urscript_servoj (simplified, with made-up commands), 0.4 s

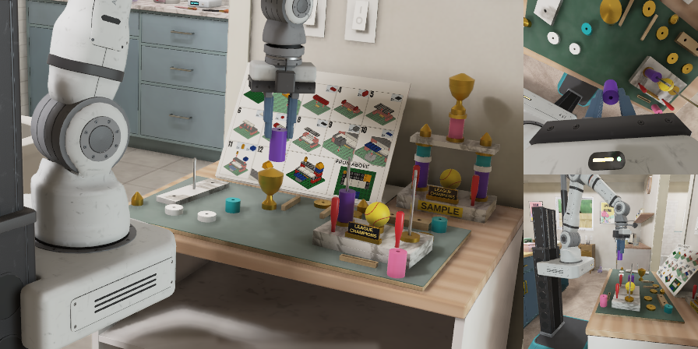R joints 15 8 124 1 48 123, 442 -97 207, 1 1 -100, 67 -75 -1, 27. Torso joints 485. Base. Camera -814 -917 568, 79 54 -28, 57 -82 5
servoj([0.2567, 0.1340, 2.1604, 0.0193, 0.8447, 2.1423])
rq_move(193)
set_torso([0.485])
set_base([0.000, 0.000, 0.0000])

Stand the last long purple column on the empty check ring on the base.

servoj([0.4479, 0.2363, 1.9400, 0.0106, 0.9552, 1.9579])
rq_move(204)
